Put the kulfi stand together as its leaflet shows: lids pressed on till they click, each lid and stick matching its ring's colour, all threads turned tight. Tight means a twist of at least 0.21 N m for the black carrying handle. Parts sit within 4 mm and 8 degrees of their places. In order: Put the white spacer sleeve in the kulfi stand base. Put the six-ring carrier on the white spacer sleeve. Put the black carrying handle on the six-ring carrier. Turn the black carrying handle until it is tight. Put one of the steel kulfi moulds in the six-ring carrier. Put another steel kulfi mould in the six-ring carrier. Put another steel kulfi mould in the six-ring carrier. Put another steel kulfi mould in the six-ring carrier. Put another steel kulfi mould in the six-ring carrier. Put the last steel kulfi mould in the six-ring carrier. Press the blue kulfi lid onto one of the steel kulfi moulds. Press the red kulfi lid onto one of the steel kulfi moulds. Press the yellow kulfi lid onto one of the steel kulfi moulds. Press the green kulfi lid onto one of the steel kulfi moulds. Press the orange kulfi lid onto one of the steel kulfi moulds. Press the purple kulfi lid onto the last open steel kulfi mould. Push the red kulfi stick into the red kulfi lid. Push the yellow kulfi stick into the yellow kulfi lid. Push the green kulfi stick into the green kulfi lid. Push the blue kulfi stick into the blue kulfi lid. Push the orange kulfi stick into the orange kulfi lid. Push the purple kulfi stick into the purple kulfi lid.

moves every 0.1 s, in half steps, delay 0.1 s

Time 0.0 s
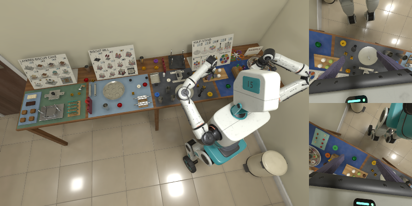C563 R682769436500600500413500450128e746716401 L595783437500600500413500450128e546730382

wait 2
R500500500500504500500
R503502501499510503500
R504502502499516506500
R506502501497520507500
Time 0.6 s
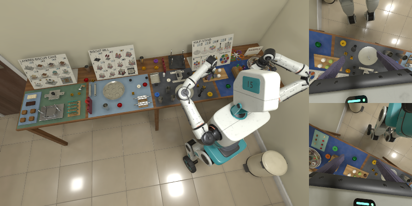C563 R682769436499600500411499455128e747716400 L594783437500600500413500450128e546730382

R506504501497526507500e513522499
R504506502496532509500
R504508502495536510500e516532499
R504508502493542511500e516536499
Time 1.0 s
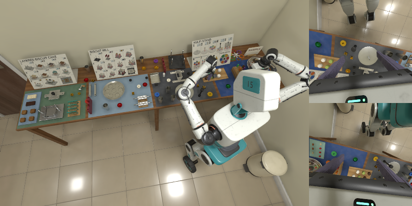C563 R683770437492600498404491475128e750721399 L594783437500600500413500450128e546730382

R501510502490546511500e515538502
R497510502489546512500e515542505
R495512503487548513500e512546509
R492514503484552512500e510548513
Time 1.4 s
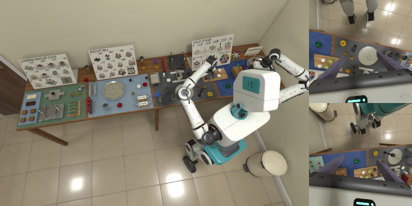C563 R683772438479598495403481516128e754733400 L594783437500600500413500450128e546730382

R487514501480552510500e505548520
R479514501478552509500e501548525
R475514501476552508500e498546527
R473512503474550504500e493544535
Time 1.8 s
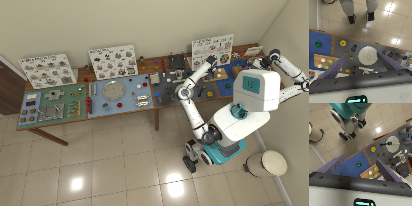C563 R679775438470595490417479551128e755740403 L594783437500600500413500450128e546730382

R469510500473550503500e490540537
R467508500474550500500e487532536
R464506499474550495500e483526544
R462504500472548494500e478518544
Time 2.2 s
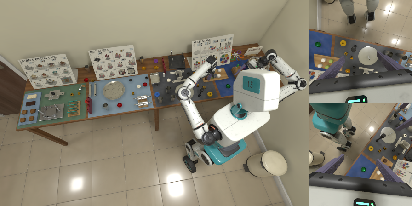C563 R673777438464592484443492582128e753749411 L595783437500600500413500450128e546730382

R462502500475546490500
R464500499477546486500e469506545
R467498500479546482500e472494541 Le500498500
R469498500483548480500e470486535
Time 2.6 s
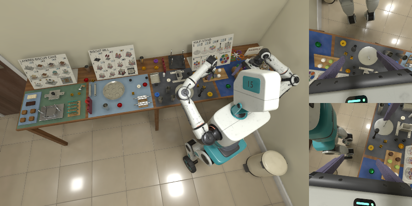C563 R665777438466592479475513596128e747752421 L595782437500600500413500450128e546730382

R472494501485552476500e468478536
R475494501488548477500e470472531
R480494503492546479500e473470524
R486492504495548477500e474462519
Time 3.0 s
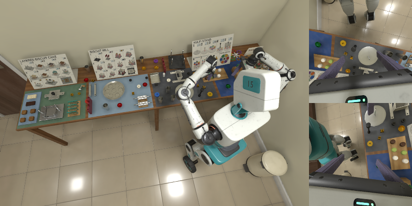C563 R658776438475595481519524595128e739746430 L594783437500600500413500450128e545730382

R492492505500548477500e475462516
R494490506502546480500e478460509
R498490508503544482500e482460504
R501490509506542482500e482458502
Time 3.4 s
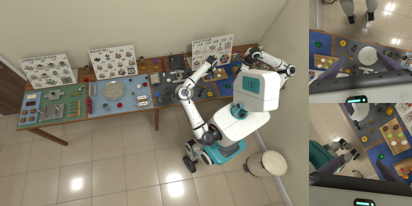C563 R657775439485598487551519584128e735739433 L594783437500600500413500450128e546730382

R504490510506540482500e484462501
R504490510506536487500e487468498
R505490508507532489500e491472496
R505490508506528491500e492474495
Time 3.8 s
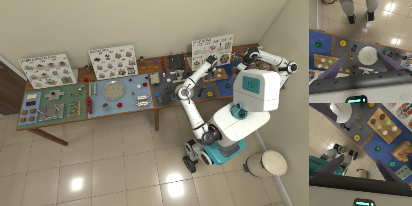C563 R658772442494600495575508566128e732731433 L594783437500600500413500450128e546730382

R505492508505524492500e494478494
R504494507506518494500e494482494
R505496504504514495500e497486495
R503498501502508496500
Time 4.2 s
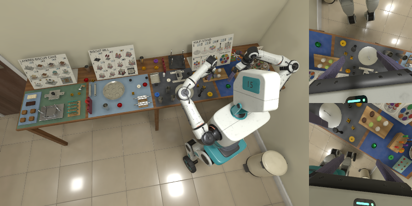C563 R659771443499600500585501552128e730726432 L594783437500600500413500450128e546731382

hold
R500500500500500500500
hold
hold
B500500498
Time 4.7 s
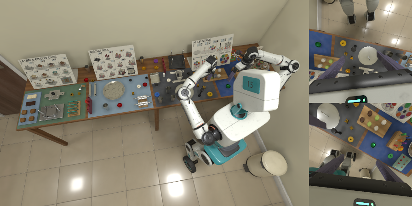C563 R659770443500600500587500550128e730725431 L595783437500600500413500450128e546730382

B500500490
B500500475
R503500501 L503500501 B500500460
B500500447
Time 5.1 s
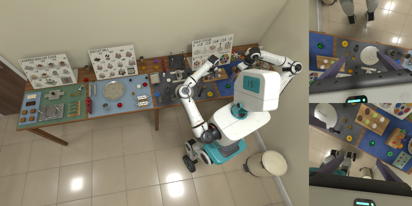C563 R665770442500600500589500546128e733725428 L600783439500600500411500454128e547730385

B500500438
R502500499500502500500 B500500432
B500500431
B500500433
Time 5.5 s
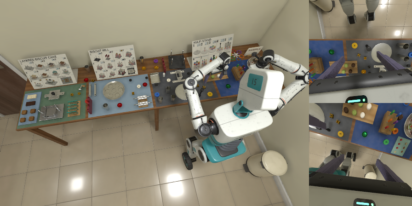C563 R688771433500600500597500524128e753725403 L624783445500600500403500475128e562730405

B500500438
L500500500 B500500447
B500500459
R498500501 B500500473
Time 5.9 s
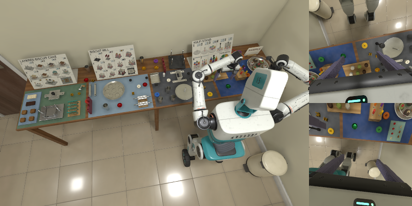C563 R703771424500600500600500508128e762725383 L642783446500600500400500491128e574730417

L498500501 B501500488
R497500502500498500500 L496500500 B507500498
B519500501
B534500501
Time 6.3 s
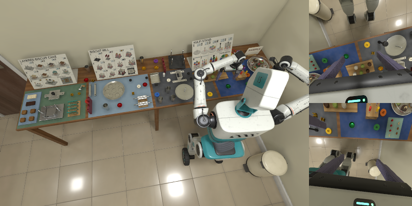C563 R704770425500600500600500507128e763725384 L644782449500600501400500494128e575730422

B546500500
L500502504 B554500500
B557500499
B556500499
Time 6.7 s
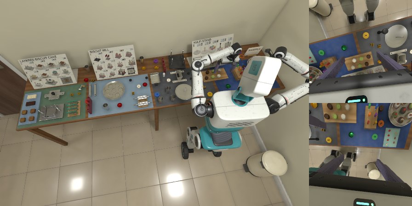C563 R703770445500600500600500507128e762725400 L642783469500600500400500493128e574730438

B552500500
B543500500
B530500500
B516500500
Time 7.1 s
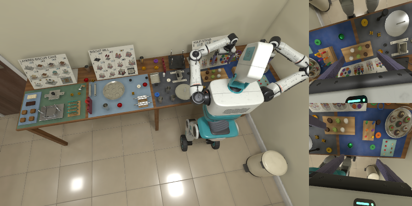C563 R702771467500600500600500506128e760725423 L641783491500600500400500494128e573730461

B504500503
B498500512
B498500525
B500500537
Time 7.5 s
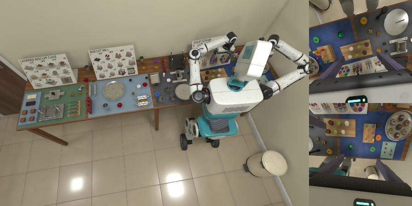C563 R700770470500600500600500509128e759725429 L639782492500600500400500491128e572730464

R498500504 B501500548
L498500501 B501500558
L497500499 B501500566
R497500499 B500500571
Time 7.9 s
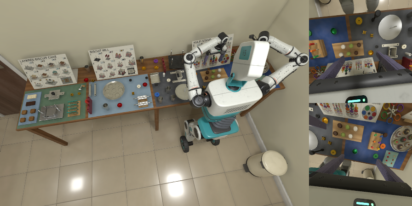C563 R682770481500600500596500527128e748725452 L618782491500600500404500473128e557730450

B500500573
B500500574
B500500572
B500500568
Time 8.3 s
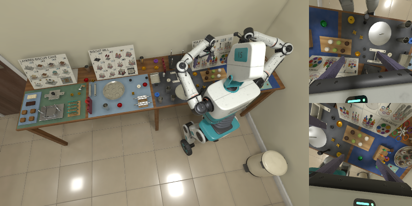C563 R661770489500600500589500546128e734725470 L596783485500600500411500454128e546730435

B500500562
B500500554
B500500544
R503500501 B500500532
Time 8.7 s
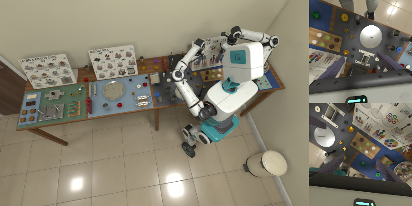C563 R640770492500600500578500562128e712725490 L577783476500600500422500438128e536730414

B500500519
L503500501
R503500501
hold
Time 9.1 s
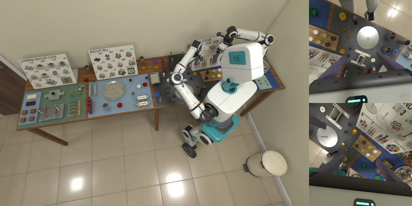C563 R636770492500600500576500565128e708725493 L574783474500600500424500435128e535730411

hold
hold
L490506504499490498460
L479512508498476497460
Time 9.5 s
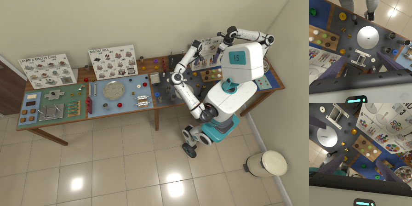C563 R637770492500600500576500565128e709725493 L574783474500600500424500435128e536730411

L463522516494458494460
L448532523492442491500
L440540528493430488500
L433542532497424488460
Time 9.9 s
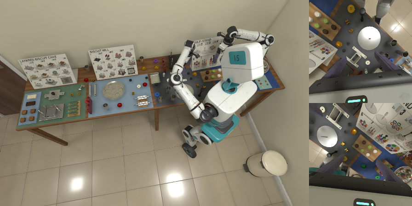C563 R637770492500600500576500565128e709725493 L565788478507600496453500412101e535734412

L431544536499420487460
L429542537500420486460
L427542538502420485500
L428542540503420486500
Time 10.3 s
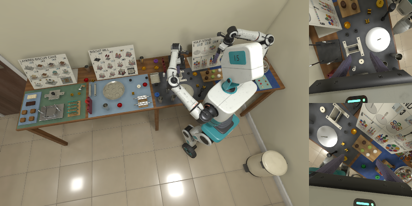C563 R637770492500600500576500565128e709725493 L549798486519598502512500401063e531741411

L428544540506420487500
L427544541510420489500
L423544543513420490500
L427548541513424490500
